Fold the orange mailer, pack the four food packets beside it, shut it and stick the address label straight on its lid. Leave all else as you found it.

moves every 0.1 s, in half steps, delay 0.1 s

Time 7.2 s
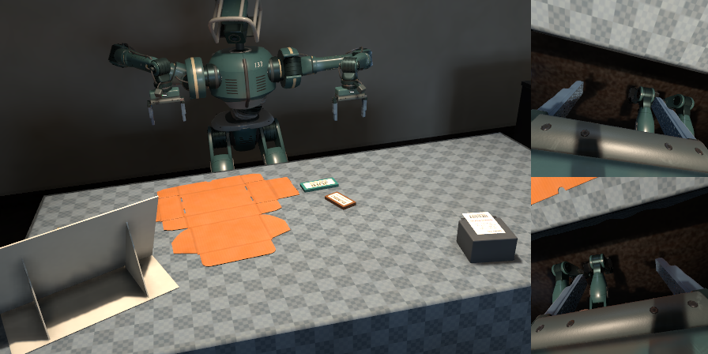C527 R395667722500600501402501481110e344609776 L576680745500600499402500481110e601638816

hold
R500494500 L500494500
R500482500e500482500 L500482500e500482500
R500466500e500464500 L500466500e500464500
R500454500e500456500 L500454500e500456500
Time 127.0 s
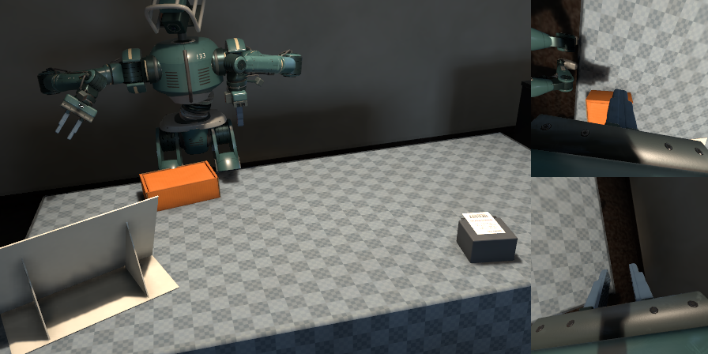C527 R316648650448569450429432481032e288620726 L468655673500600500520500402000e518618728

R444486476497502514500
hold
R502500499
hold
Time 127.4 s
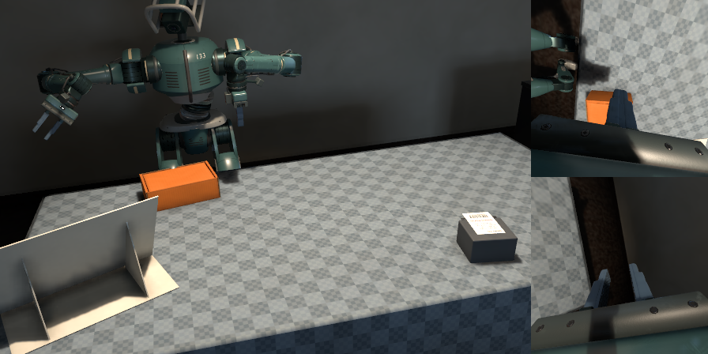C527 R303645645440563451436425483032e287620728 L468655673500600500520500402000e517618728

R502500499
hold
hold
R501500497
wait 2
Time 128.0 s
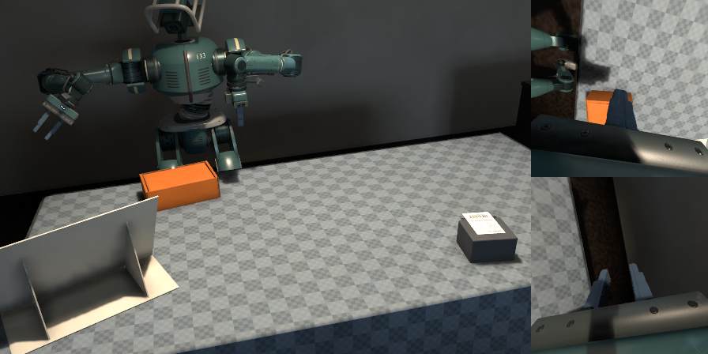C527 R304645644440562450436425484032e287620727 L468655673500600500520500402000e517618728

hold
B500501503
B498506514
B495513528
B492520542
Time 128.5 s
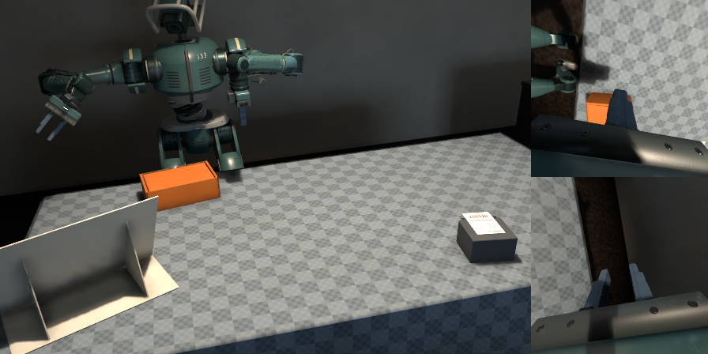C527 R312645641442563448436425481032e292620724 L475655677500600500524500403000e522618734

B490525554
B488528562
B487530568
B487532571
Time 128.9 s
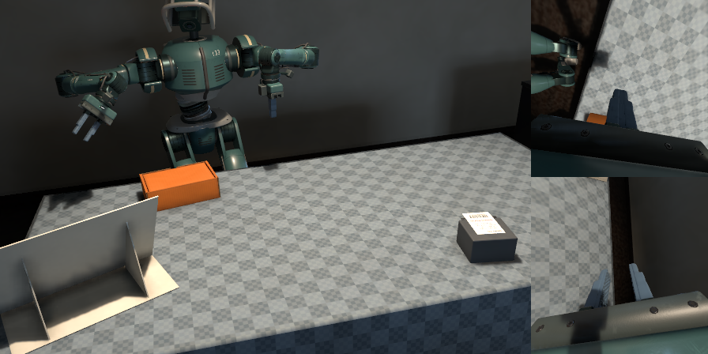C527 R352645634453563438441425469032e317620711 L506655699500600500541500409000e541618764

B487532570
B487530567
B488527561
B490523552
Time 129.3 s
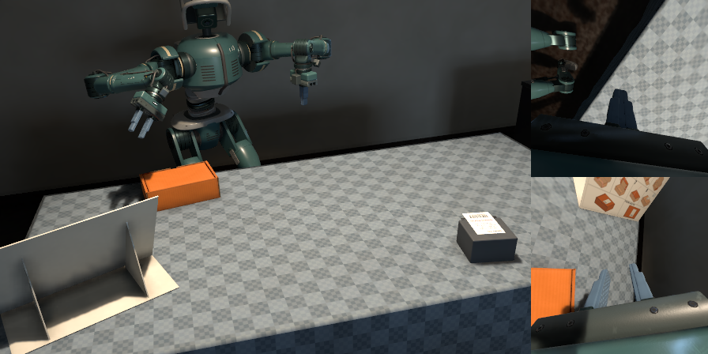C527 R397644634466562430449425458032e346620702 L534655729500600500559500419000e555618800

B493518539
B496511525
B499505511
B503503508
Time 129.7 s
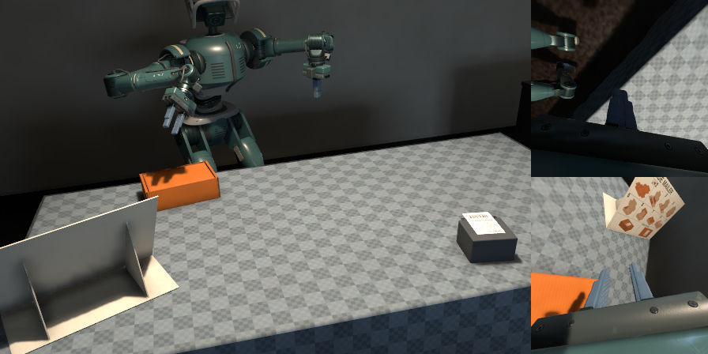C527 R415644637472562427452425454032e358620701 L543655744500600500566500425000e558618815

B508507518
B513513533
L505502502500500500500 B518520547
B522525558
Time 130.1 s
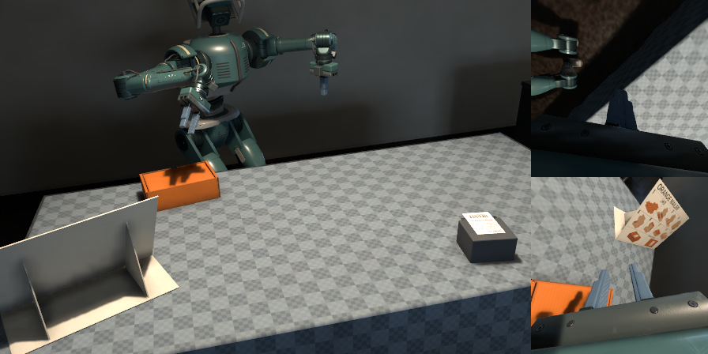C527 R438645635479563425457425450032e377620694 L556655753500600500572500431000e565618826

B524528566
B526530569
B527531572
B526530571
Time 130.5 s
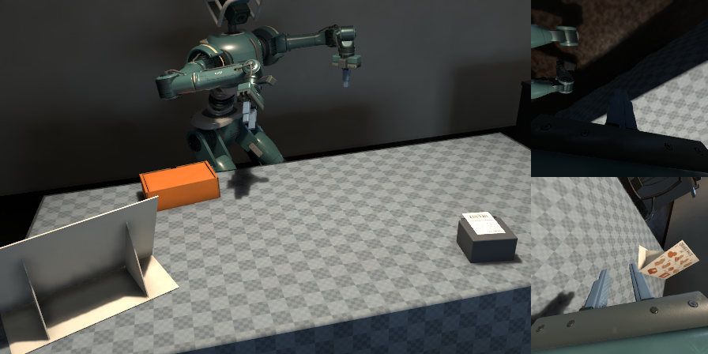C527 R485645639493563422467425443032e409620686 L580655777500600500584500445000e574618847

B524528567
B522524559
B518520548
B514515536
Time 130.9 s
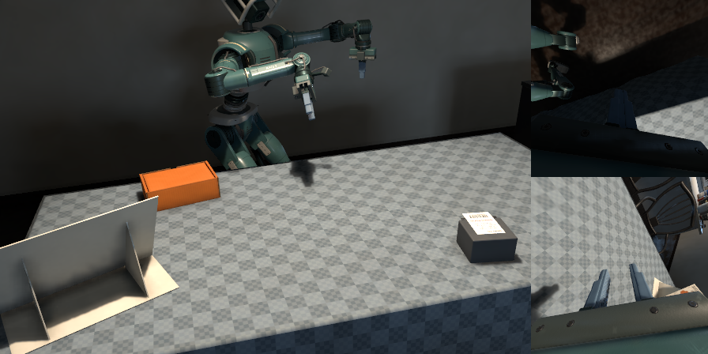C527 R538645654509562422479425437032e459620685 L602655809500600500593500464000e582618880

B508509522
B504503509
B505501502
B512502502
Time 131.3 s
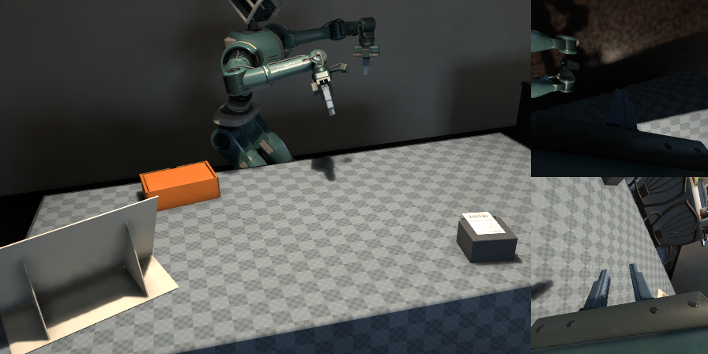C527 R548644658513562423482425436032e468620686 L606655815500600500595500468000e583618885

B521505505
B530508508
B538510510
B544511512
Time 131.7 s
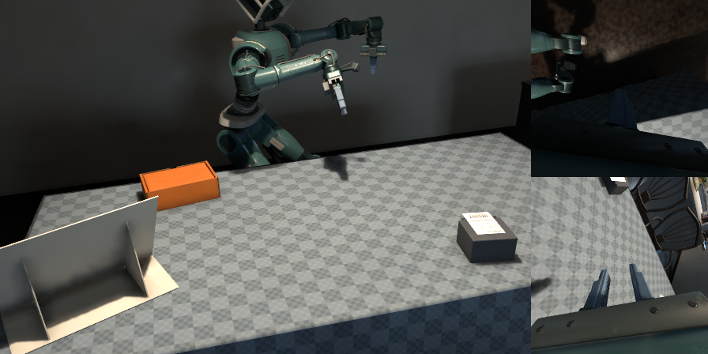C527 R564644659515562423483425436032e484620684 L618655817500600500595500470000e594618887

B550512513
B555514514
B560515515
B563516516
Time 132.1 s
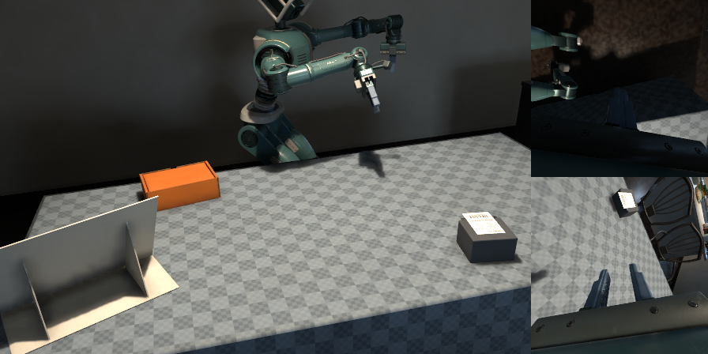C527 R596644661518562424486425435032e514620683 L643655821500600500597500474000e616618889

B565516517
B567517518
B568517518
B567517517
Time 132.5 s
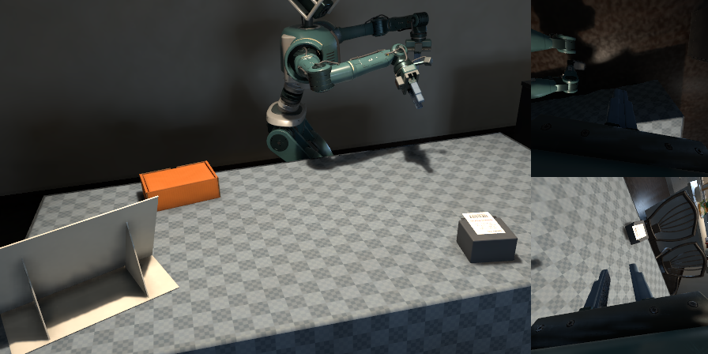C527 R635645665522562425490425435032e552620682 L673655828500600500598500479000e642618894

B565516517
B561516516
B557515515
B553513514
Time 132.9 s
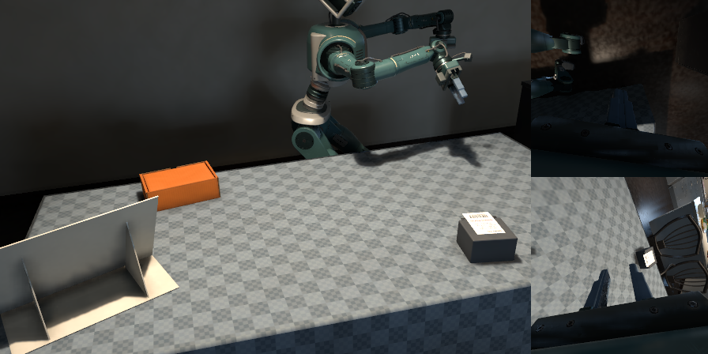C527 R671645671525563426493425434032e587620684 L701655835500600500599500484000e666618900

B547511512
B541510510
B534509509
B527507507
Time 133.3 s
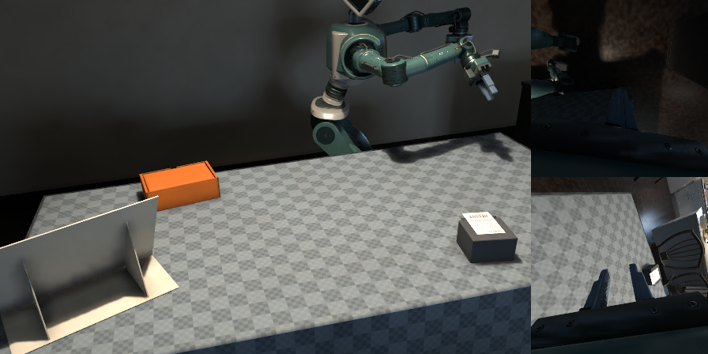C527 R695645676528563427495425434032e610620686 L720655841500600500599500487000e683618905

B519504505
B510502502
hold
hold
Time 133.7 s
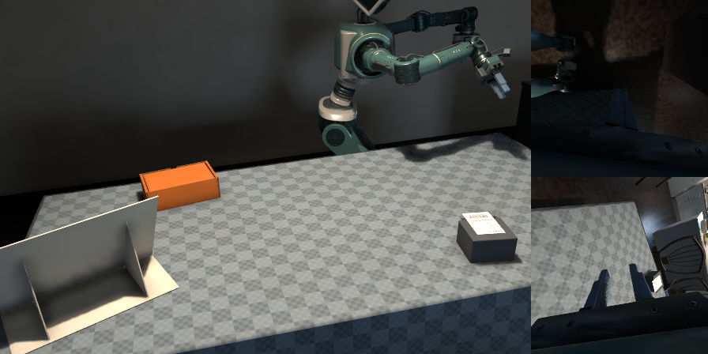C527 R701645677528562427496425434032e617620687 L725655843500600500599500488000e688618906

hold
hold
hold
hold
R484472477494502501500
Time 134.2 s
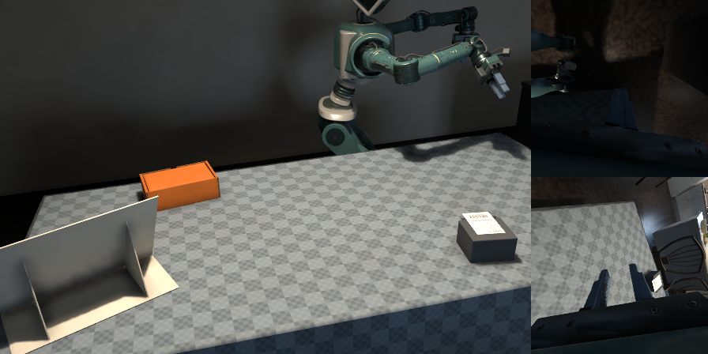C527 R701645677529562427496425434032e617620687 L725655843500600500599500488000e687618906

R465448449488502503500
R449456426486502504500
R438480411488504503500
R435492404486504504500
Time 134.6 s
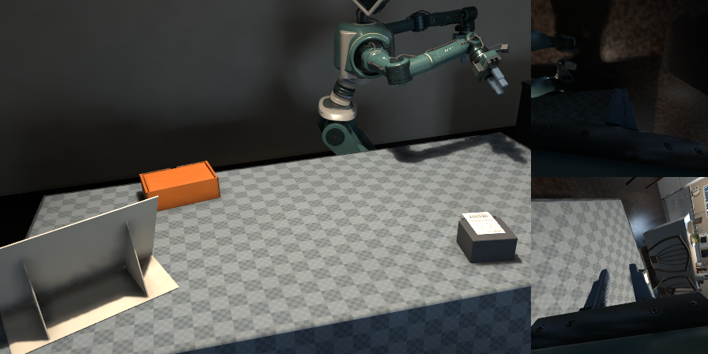C527 R691636662526556422496419441032e606621685 L725655843500600500599500488000e687618906

R435496404486504502500
R436498406486502502500
R433498404486502504500
R433500404486504504500
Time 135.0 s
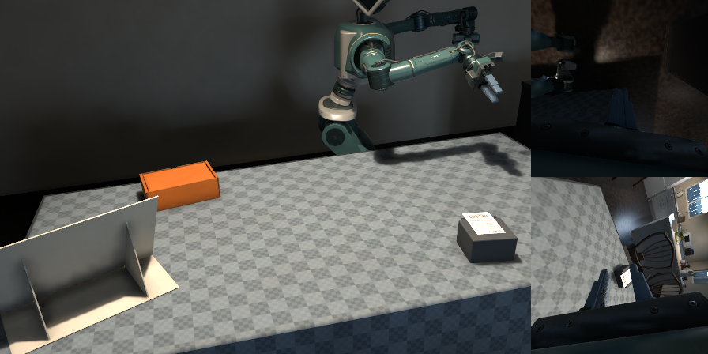C527 R677636641523548416497414450032e591624686 L725655843500600500599500488000e687618906

R435500404486504502500
R436500406486502502500e455512511 Le502500499
R435500408488502503500e461514510
R435500408488502503500
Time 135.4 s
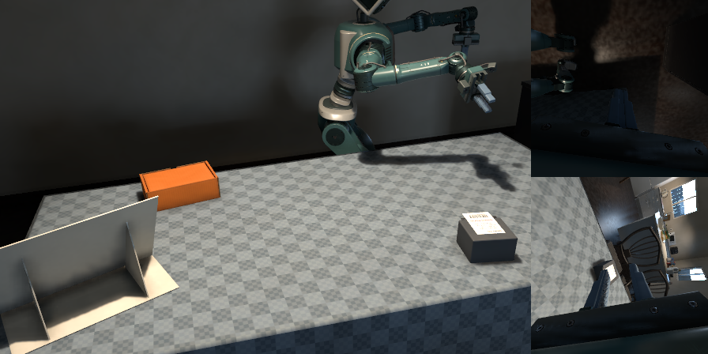C527 R664636619520540411497409459032e580626688 L725655843500600500599500488000e687618906

R433500404486504504500
R437500407486504502500
R436502406486502502500
R436506406486502504500
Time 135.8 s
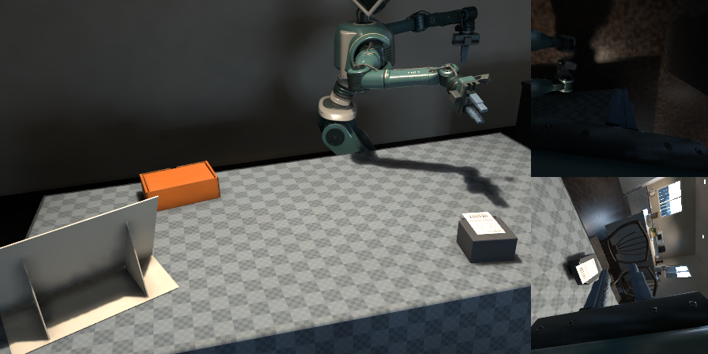C527 R649636598518531407499405468032e576626690 L725655843500600500599500488000e687618906

R437512409486504504500
R449532422487504501500e514506496 Le500498500
R462548440487502501500
R480536467
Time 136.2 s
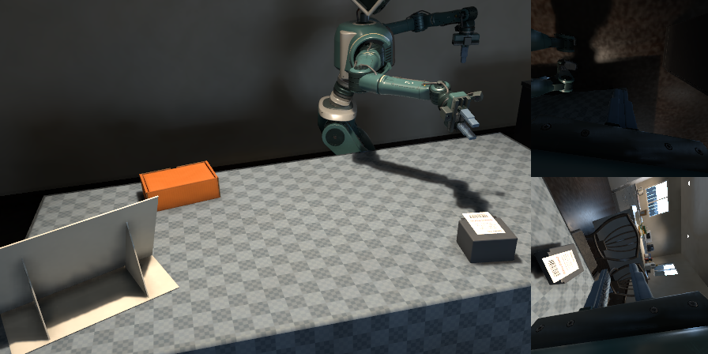C527 R638642580515522403500402478032e578626689 L725655843500600500599500488000e687618906

R493514490498500501500
hold
R503500501
hold
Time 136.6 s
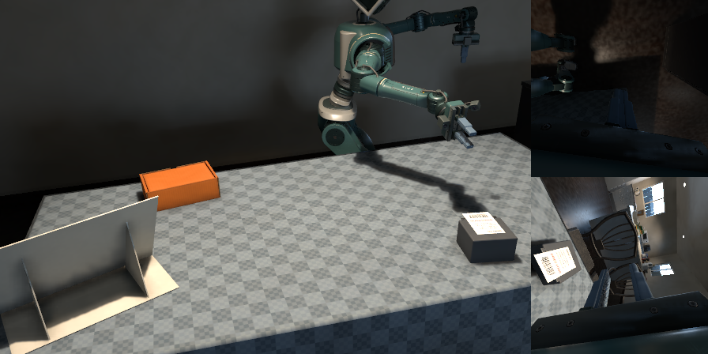C527 R637644579515521403500402479032e579626689 L725655843500600500599500488000e687618906

R503506501 L500506500
R501518502e500520500 L500518500e500518500
R500532500e500536500 L500532500e500534500
R499542498e500542500 L500542500e500542500
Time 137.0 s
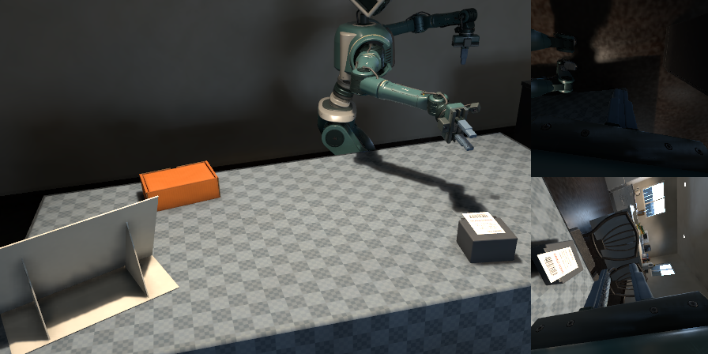C527 R637648579515521403500402479032e579630689 L725659843500600500599500488000e687622906

R500548500e502542499 L500548500e500544500
R500552500e502544499 L500552500e499546503
R502546499e500544500 L500548500e500544500
R502544499e500544500 L500544500e500544500
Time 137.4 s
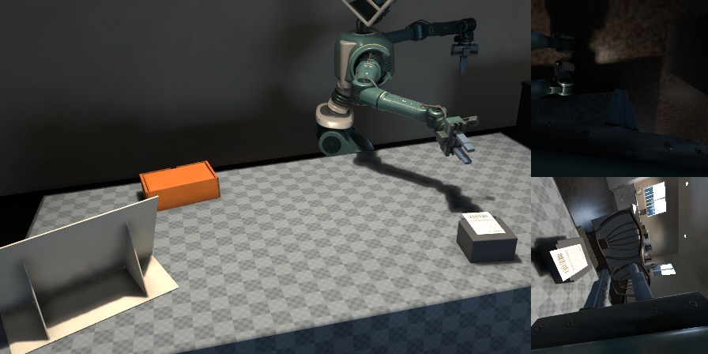C527 R637659579515521403500402479032e579639688 L725670843500600500599500488000e687632906

R501542502e500544500 L500542500e500544500
R500542500e500542500 L500542500e500544500
R500540500e500540500 L500540500e500542500
R500540500e500542500 L500540500e500540500
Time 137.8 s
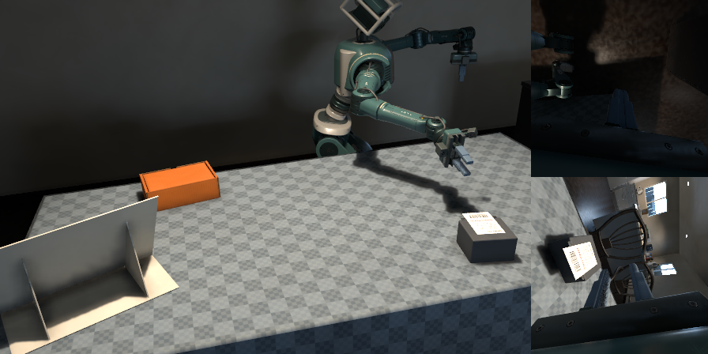C527 R637668579515521403500402479032e579649688 L725679843500600500599500488000e687641906

R500542500e500542500 L500540500e500540500
R500542500e500542500 L500540500e500542500
R500542500e500542500 L500542500e500544500
R500540500e500542500 L500542500e500542500
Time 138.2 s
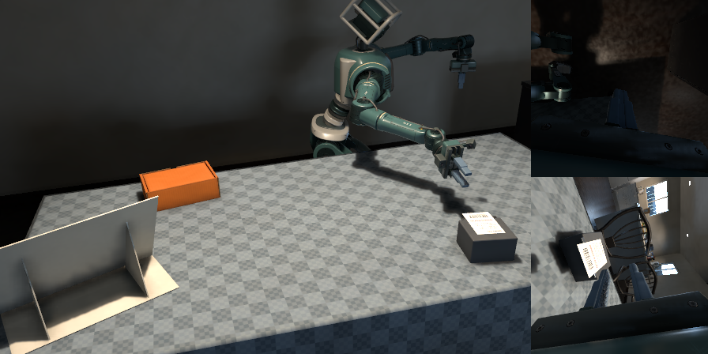C527 R637677579515521403500402479032e579658689 L725688843500600500599500488000e687651906

R500538500e500540500 L500538500e500538500
R500530500e498538501 L500530500e500534500
R500518500e498530501 L500518500e501524497
hold
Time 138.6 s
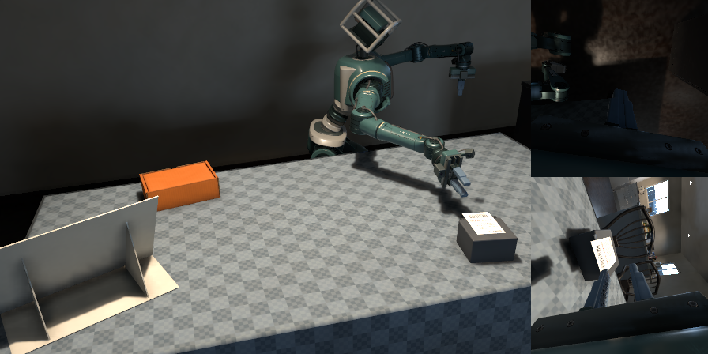C527 R637684579515521403500402479032e579666689 L725695843500600500599500488000e687658906

hold
hold
hold
hold
R505526491500498500500
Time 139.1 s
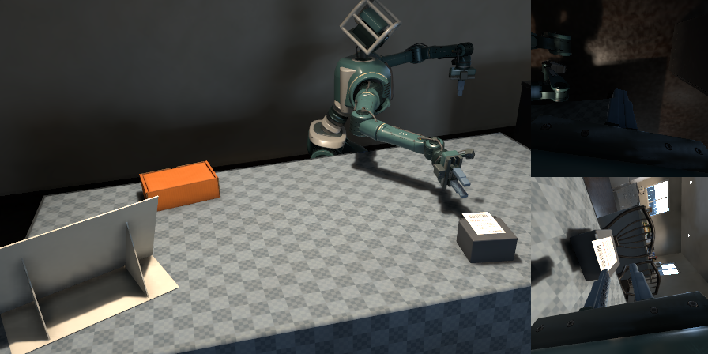C527 R637684579515521403500402479032e579666689 L725695843500600500599500488000e687658906

R511550480
R516560476500496500500
R515556474
R507536466
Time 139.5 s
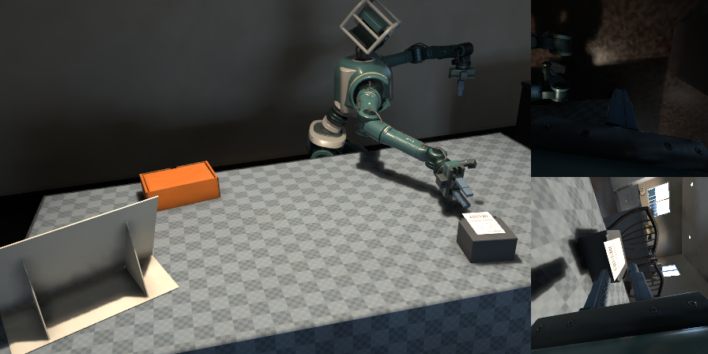C527 R639694575517521404501402479032e588666686 L725695843500600500599500488000e687658906

R502516460
R500504463
R502500473500500500468
R501496487
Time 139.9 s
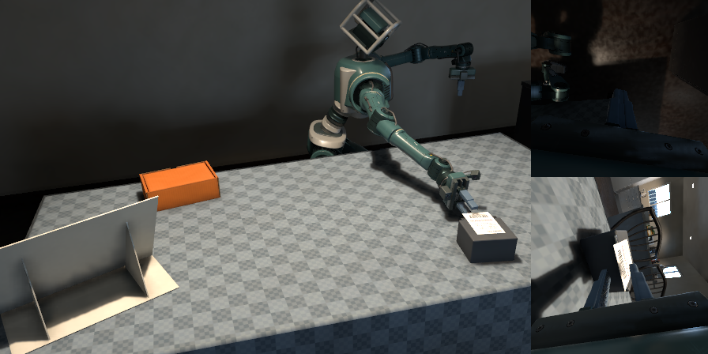C527 R640697567517520404501402479032e600666685 L725695843500600500599500488000e687658906

R500494496
R499496498
hold
hold
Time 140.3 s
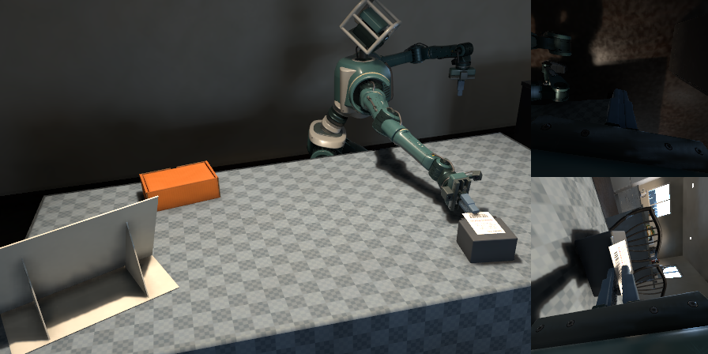C527 R640696566517520404501402479002e602666685 L725695843500600500599500488000e687658906

hold
hold
hold
R499490507
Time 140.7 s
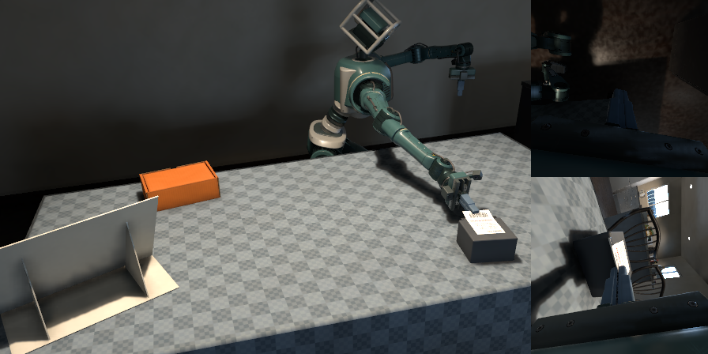C527 R640695566517519403501402480000e602666685 L725695843500600500599500488000e687658906

R500472515
R498448527
R500434535
R498422542
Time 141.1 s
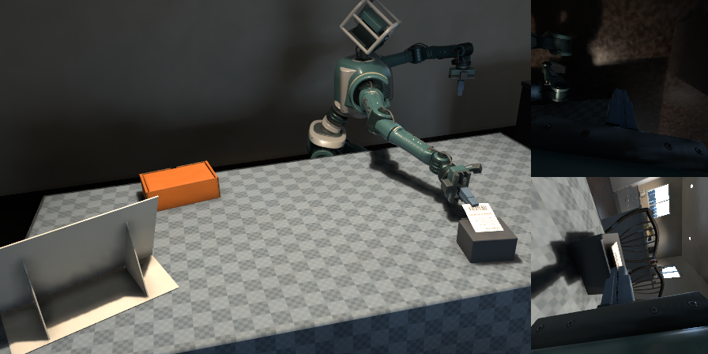C527 R640688570517521404500402479000e589666686 L725695843500600500599500488000e687658906

R499418544
R498446527
R499482507
hold
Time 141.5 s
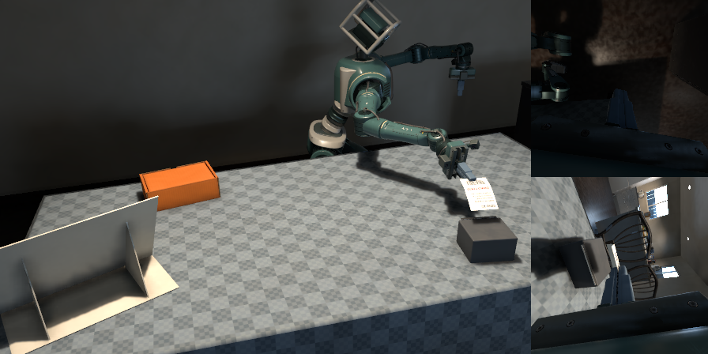C527 R640674577517521404500402479000e582666688 L725695843500600500599500488000e687658906

R500502500498500501500
hold
hold
R500500500
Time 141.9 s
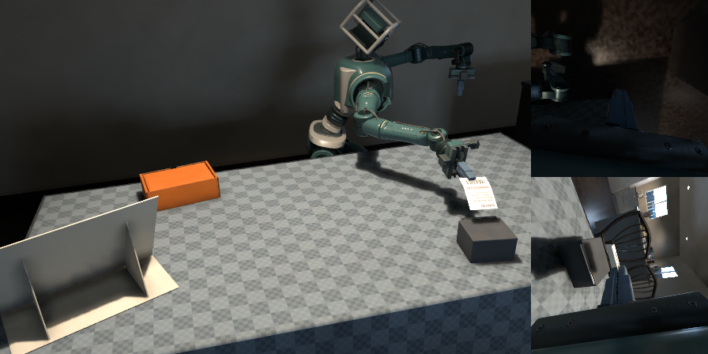C527 R640674577517520404501402480000e582666688 L725695843500600500599500488000e687658906

hold
R499500498
hold
hold
